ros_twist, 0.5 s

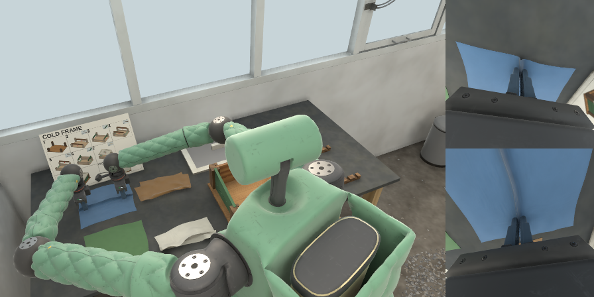R 896 90 13, 0 0 -100, 94 -33 0, 5. L 956 257 14, 0 0 -100, 94 -33 0, 5. Base. Camera -295 489 1235, 58 -51 -63, -67 -74 -3

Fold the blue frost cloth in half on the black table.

right_twist: {linear: {x: 0.003, y: -0.004, z: 0.030}, angular: {x: 0.00, y: 0.00, z: 0.00}}
right_gripper: {position: 0.007}
left_twist: {linear: {x: 0.004, y: 0.000, z: 0.028}, angular: {x: 0.00, y: 0.00, z: 0.00}}
left_gripper: {position: 0.000}
cmd_vel: {linear: {x: 0.000, y: 0.000}, angular: {z: 0.000}}
